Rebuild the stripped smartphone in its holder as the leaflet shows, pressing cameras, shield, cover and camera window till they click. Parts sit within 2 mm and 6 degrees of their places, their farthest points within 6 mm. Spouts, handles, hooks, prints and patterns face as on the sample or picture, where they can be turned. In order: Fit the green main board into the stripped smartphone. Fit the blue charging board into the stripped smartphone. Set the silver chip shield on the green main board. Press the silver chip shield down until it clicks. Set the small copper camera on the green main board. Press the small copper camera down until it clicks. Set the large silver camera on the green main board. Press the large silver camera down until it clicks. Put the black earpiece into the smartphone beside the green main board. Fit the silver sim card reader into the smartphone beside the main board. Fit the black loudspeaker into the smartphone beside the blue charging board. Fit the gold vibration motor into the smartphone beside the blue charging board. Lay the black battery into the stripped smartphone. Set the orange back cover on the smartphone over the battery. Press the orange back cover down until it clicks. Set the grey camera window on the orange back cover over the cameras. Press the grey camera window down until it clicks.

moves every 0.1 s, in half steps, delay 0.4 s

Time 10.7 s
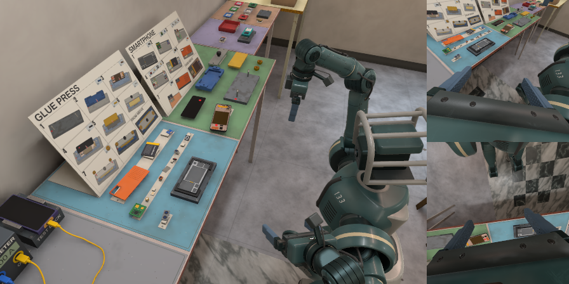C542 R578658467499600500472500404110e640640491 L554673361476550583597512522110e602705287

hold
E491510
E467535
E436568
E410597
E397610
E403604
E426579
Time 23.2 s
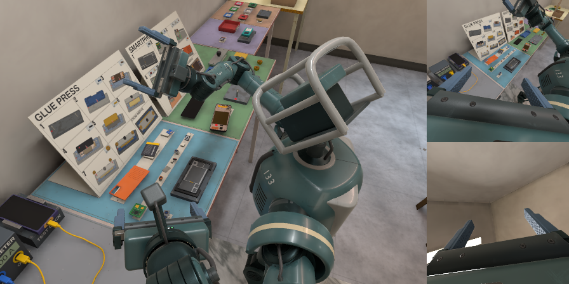C542 R463583401437440450476576440110e526640494 L481613329476550583597512521110e529645254

R518648424565478507500
R507658444568486504500e479524478
R501660463566490502500e481524480
R492658480565496501500e483522480
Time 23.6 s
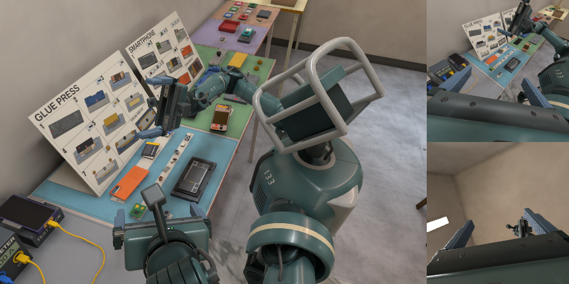C542 R471607378462465415480593470110e521646491 L481613329476550583597512521110e529645254

R484656498564502500500e483522480
R477648514562506498500e486520480
R471634528561512500500e486518480
R468622539558516502500e488518481
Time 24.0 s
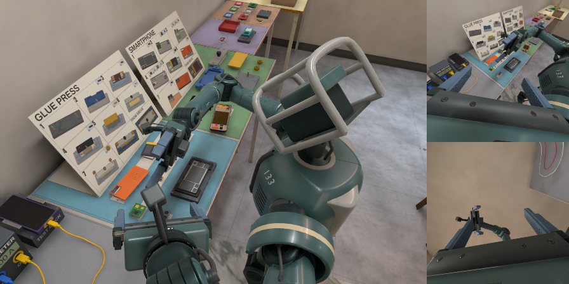C542 R472641367471510405478596517110e517652486 L481612329476550583597512522110e529645254

R465610548555518502500e488518479
R462594556551522504500e489518480
R462580559547524505500e490518481
R465566562542524506500e492516483
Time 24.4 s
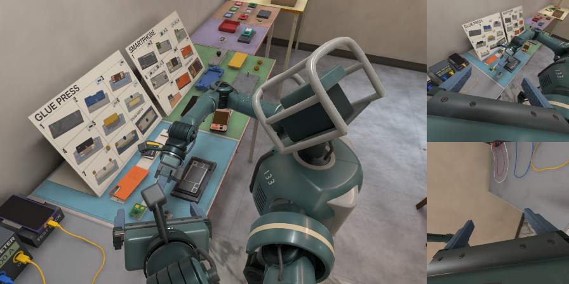C542 R466673371466552422481578560110e514657482 L481613329476550583597512521110e529645254

R468554562541526508500e492516483
R469542560537526509500e493516484
R472532558532526510500e493514484
R477524553530524510500e495514486
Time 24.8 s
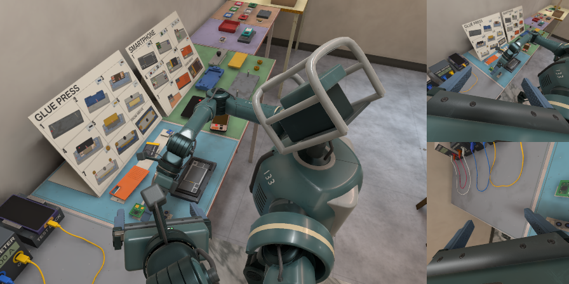C542 R458693383453575453492549586110e512661478 L481612329476550583597512522110e529645254

R479516551527524510500e495512486
R482510548524522510500e495510486
R487506541521520510500e497512491
R488500537517520512500e497510491
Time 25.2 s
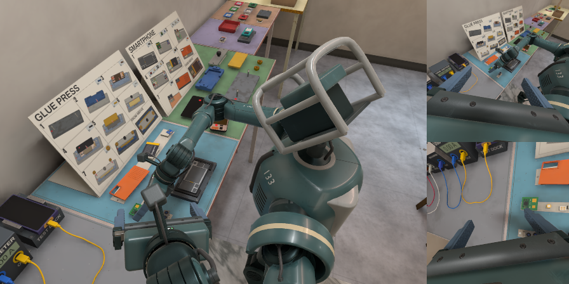C542 R452702396441579484507524597110e511664475 L481613329476550583597512521110e529645254

R492498532515518510500e497508491
R495498527514514509500e497508491
R495498521510512507500e499508493
R495498518508510506500e499504496
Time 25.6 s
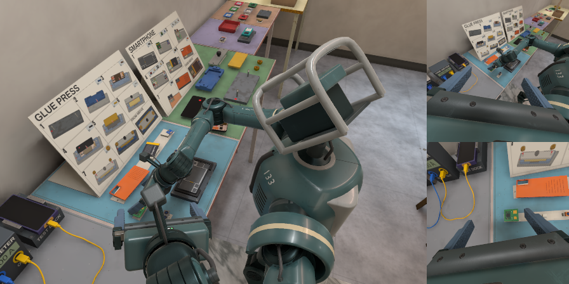C542 R448704406434575508522509597110e510667472 L481613329476550583597512521110e529645254

R497498514507508504500e499502496
R498498510504506504500
hold
hold
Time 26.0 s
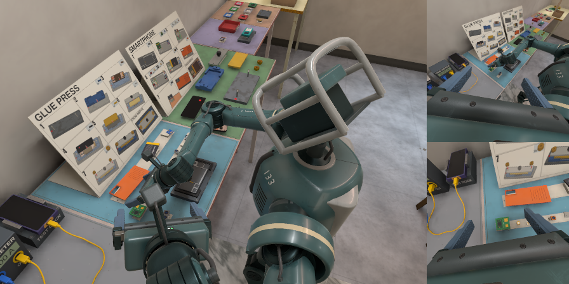C542 R447703412431569522532502595110e510668471 L481612329476550583597512522110e529645254

hold
R496510499500500500460
R492524497500500500460e497498494
R489548494500500500460e495498489
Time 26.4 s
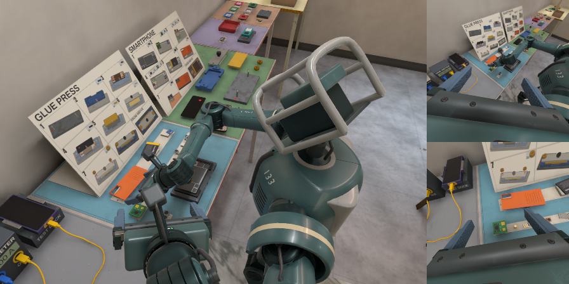C542 R446703414430567526535500594110e510668471 L481612329476550583597512522110e529645254

R486566491500500500462e496514484
R487576493e499524484
R493572496e496510484
R499552499500500500500e497506489
R500530500e500508494
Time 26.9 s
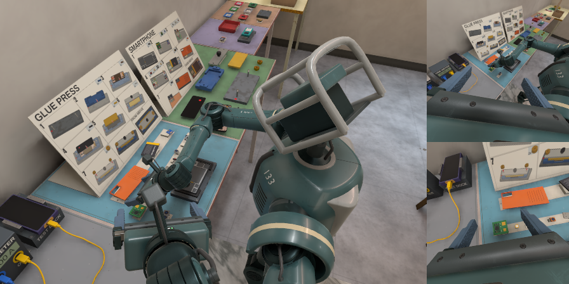C542 R444711413430567527536500593087e509670468 L481613329476550583597512521110e529645254

R500516500
hold
hold
hold
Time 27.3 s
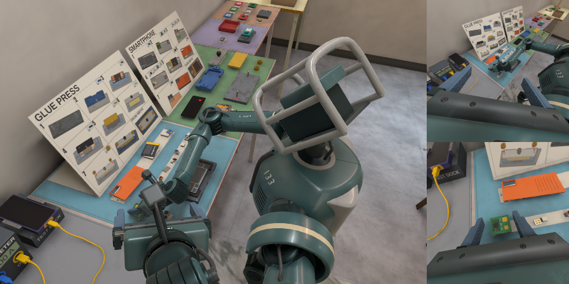C542 R443724412431567527536500593062e509672466 L481612329476550583597512522110e529645254

R500506500
R500512500
R500516500
R500514500e496496493
R500508500e496490496
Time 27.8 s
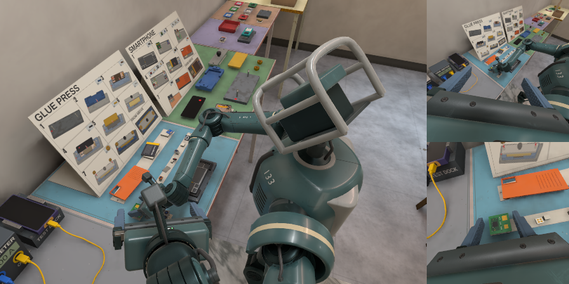C542 R443725412430567527536500593062e509673466 L481612329476550583597512521110e529645254

hold
R500500500
R500500500500500500484
hold
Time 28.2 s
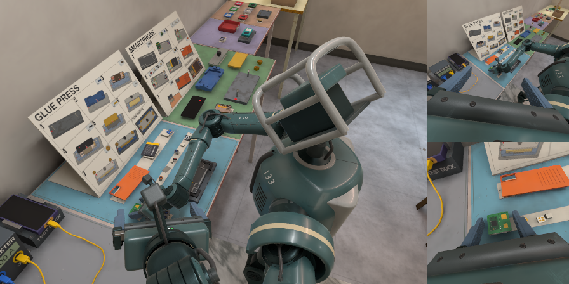C542 R443728412430567527536500593062e508673465 L481612329476550583597512521110e529645254

hold
hold
R500498500
R504488501500496500500
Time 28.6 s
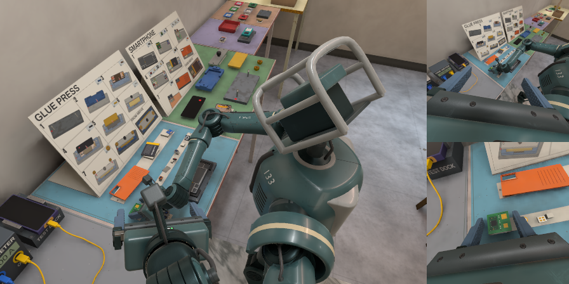C542 R443728412431567527536500593056e508672465 L481613329476550583597512521110e529646254

R508478506500490500500
R518474513501478499500
R528476517503470500500
R532482519503466500500
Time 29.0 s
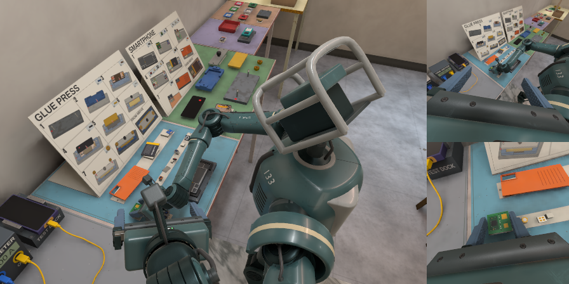C542 R443728412430567526535500594049e508672466 L481612329476550583597512521110e529646254

R535486519501464499500
R534488520501462499500
R534492520503464500500e543474564
R532492519501464501500e544474557
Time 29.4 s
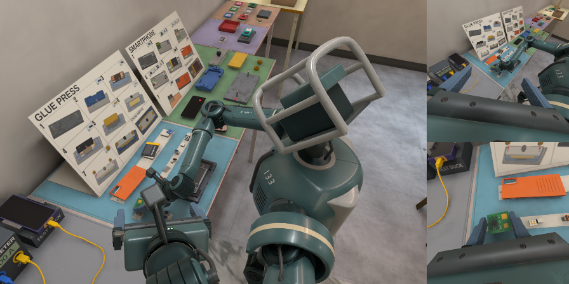C542 R448723415427567514518499598049e513667478 L481612329476550583597512521110e529646254

R534494517501464501500e547476554
R534496520503464500500
R534496520503464500500
R535498519501464499500
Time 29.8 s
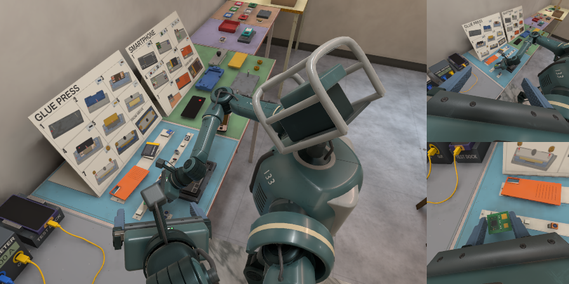C542 R455720420426567494490497599049e523662492 L481612329476550583597512521110e529645254

R535498519500464500500
R534500520501464501500
R534502520503464500500e550484529
R534502520503462500500e546486525
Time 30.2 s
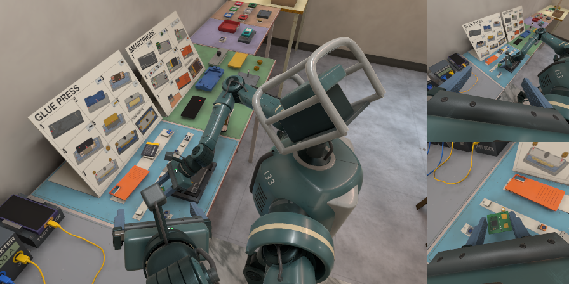C542 R463719424430567475463495593049e534657502 L481612329476550583597512521110e529645254

R535502519501462501500e538476516
R532502516501466501500e521458507
R530504513501468501500e497432491
R520504514503476503500e499450493
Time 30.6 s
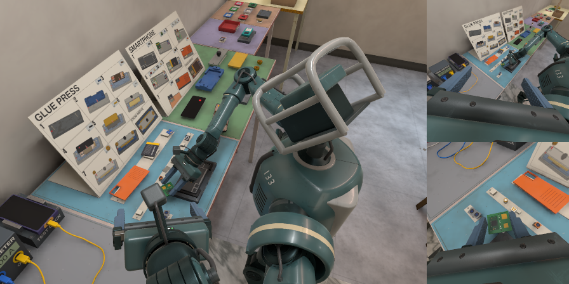C542 R471720428439567457438494579049e545653509 L481612329476550583597512522110e529645254

R511502514503484503500e521510510
R515504510500486500500e535542519 Le504498499
R517504509500484500500e532540516
R515504507500484500500e525534512
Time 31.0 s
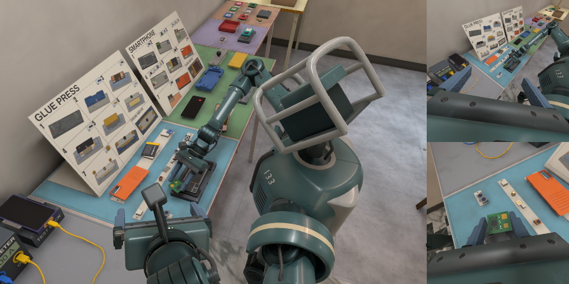C542 R477720432451567444421493561049e548642509 L481612329476550583597512521110e529645254

R515504507500484500500e524532510
R520508512501480501500e525532509
R524514513501476501500
R518514510501482501500
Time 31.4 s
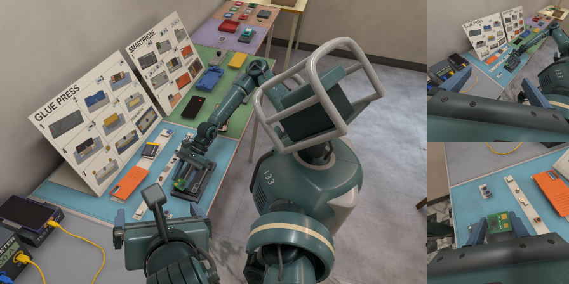C542 R480721434457567439415492551049e555650513 L481613329476550583597512521110e529645254

R510512504501490501500
R504508501
R500504500
hold
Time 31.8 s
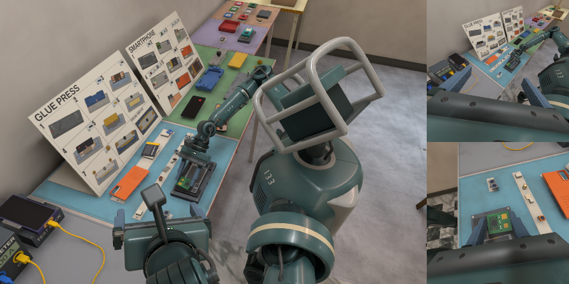C542 R485723437467567433408492538049e559656514 L481612329476550583597512521110e529645254

R500500500
hold
hold
R500504500500498500500
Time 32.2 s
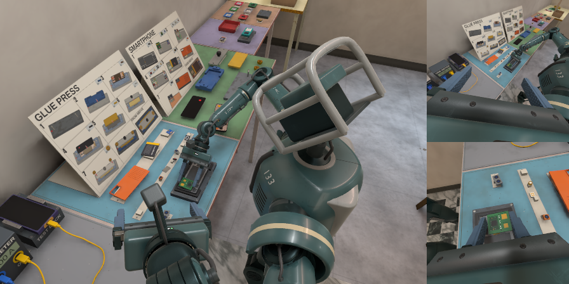C542 R486724437468567433407491535049e559657514 L481612329476550583597512521110e529645254

R500508497
R500508497500498500500
hold
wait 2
R500500500500500500505
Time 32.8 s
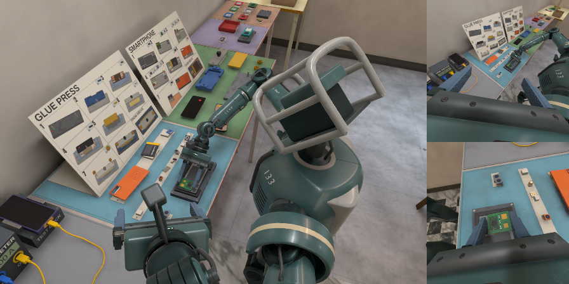C542 R486725437469567432406491534049e559658514 L481612329476550583597512522110e529645254

hold
hold
hold
R498496507
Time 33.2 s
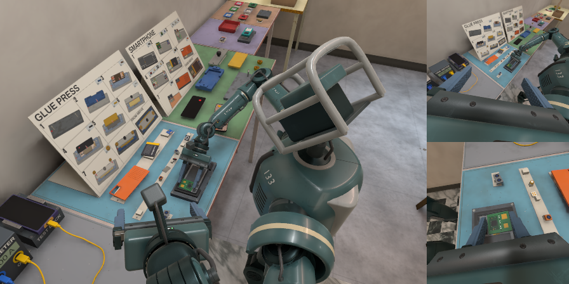C542 R486726437469567432406491534054e559658514 L481612329476550583597512522110e529645254

R494488517501502499500
R487482541503506497500
R479480570504508496500
R475484589506510494483
R470488596504512493500
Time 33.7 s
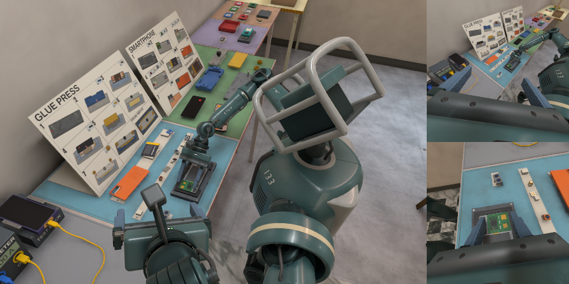C542 R485724439469567433406491534054e560657514 L481612329476550583597512522110e529645254

R467490599504512493500
R469494600507510493500
R470498599507512493500
R470500599506512494500e487492498
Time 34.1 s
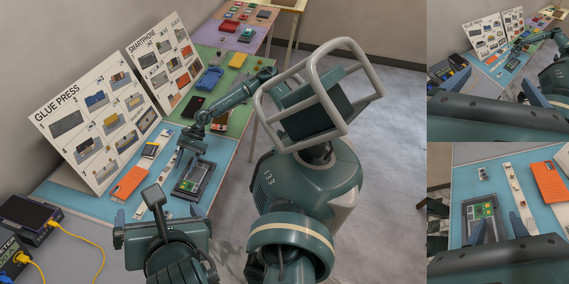C542 R479721457467571437409494541041e564656515 L481612329476550583597512522110e529645254

R470502599506512494500
R469502600506512494500
R470508599506512492500
R470508599506512492500
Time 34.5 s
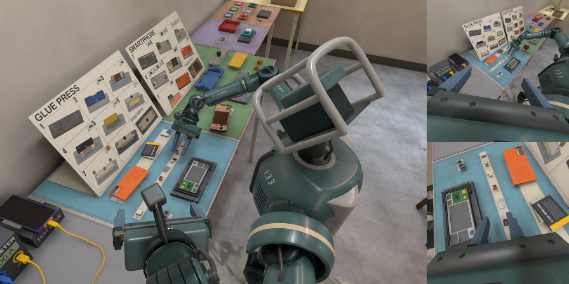C542 R473720479465575443413496549037e563655515 L481612329476550583597512522110e529645254

R470512596504510493500
R472520592504510493500
R478524575506510494500
R487526546
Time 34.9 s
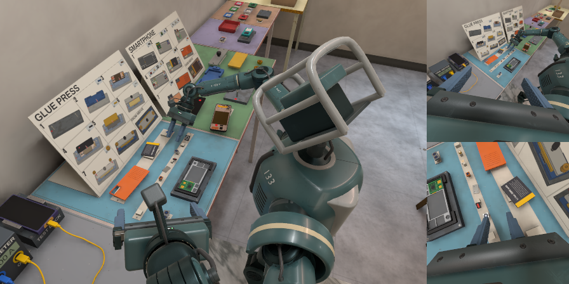C542 R466721501465579449417499556037e556656513 L481612329476550583597512522110e529645254

R494520523501504499500
R497508508
hold
hold
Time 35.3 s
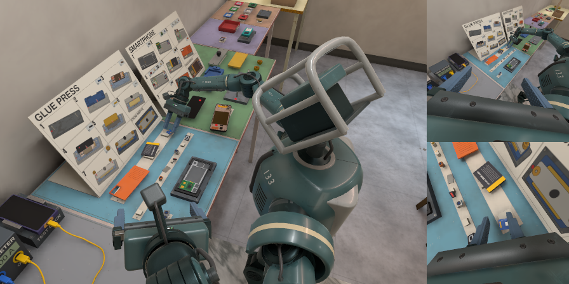C542 R461725516465581453421501561037e545661509 L481612329476550583597512522110e529645254

R500504500
R500510500
R499510499
R497508500
hold
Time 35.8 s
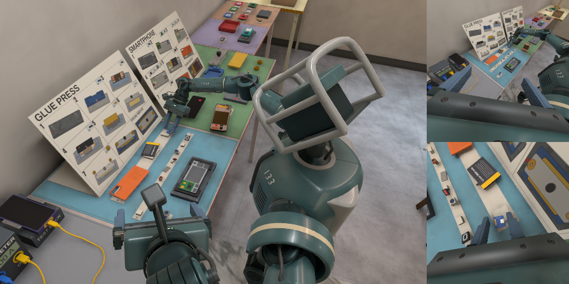C542 R461726517465581454421501562037e544662508 L481612329476550583597512522110e529645254

R500502500
R500502500500500500484
hold
hold
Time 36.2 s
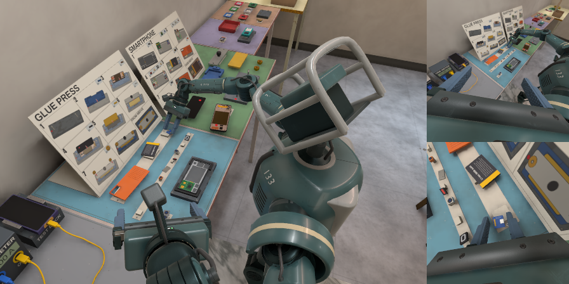C542 R461728517465581454421501562037e543663508 L481612329476550583597512522110e529645254

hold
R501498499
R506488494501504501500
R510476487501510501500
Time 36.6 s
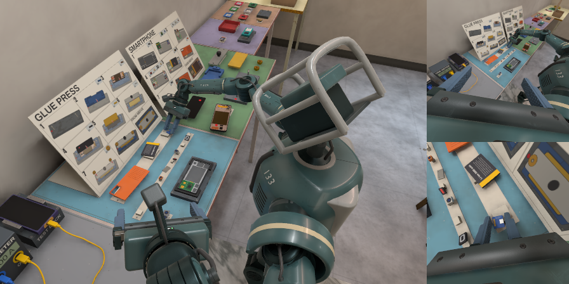C542 R461729517465581454421501562024e543663507 L481612329476550583597512521110e529645254

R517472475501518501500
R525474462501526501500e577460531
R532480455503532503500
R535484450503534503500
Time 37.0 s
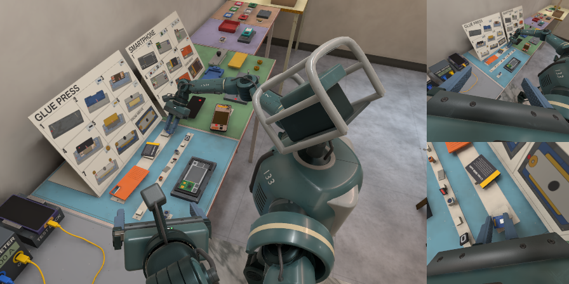C542 R461727516463582455423500564023e548660510 L481613329476550583597512521110e529645254

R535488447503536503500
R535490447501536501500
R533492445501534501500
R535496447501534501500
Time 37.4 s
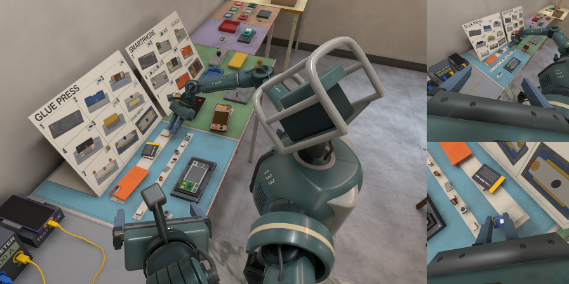C542 R467722508454582466438497578023e565653516 L481612329476550583597512521110e529645254

R536498448503536500500
R535498450503536500500
R533498451503536500500
R533500451503536500500
